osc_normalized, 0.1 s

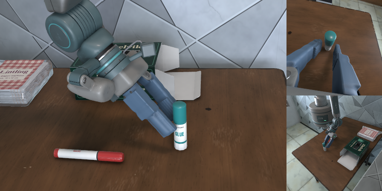R 584 46 56, 37 -55 -75, -83 -56 0, 36. Camera 255 -423 443, 45 75 -48, 83 -55 -8

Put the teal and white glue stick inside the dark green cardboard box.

[0.015, -0.011, -0.022, -0.002, 0.003, -0.001, 0.20]
